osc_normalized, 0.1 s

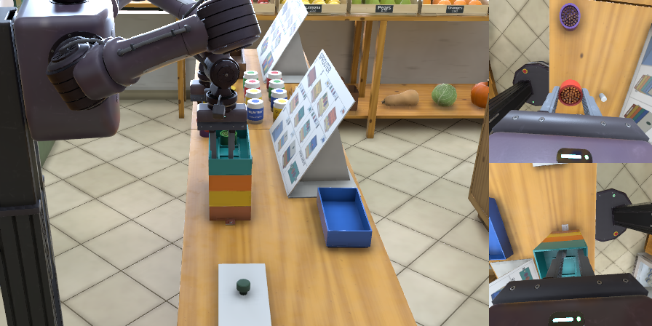R 364 -58 167, 1 0 -100, -99 15 -1, 27. L 388 281 102, 0 0 -100, 99 -15 0, 42. Base. Camera 137 -1403 840, 18 87 -45, 98 -19 2

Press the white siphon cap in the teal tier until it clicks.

[0.058, -0.019, 0.053, 0.000, 0.000, 0.000, 0.50, 0.005, -0.118, 0.103, 0.000, 0.000, 0.000, 0.42, 0.000, 0.000, 0.000]
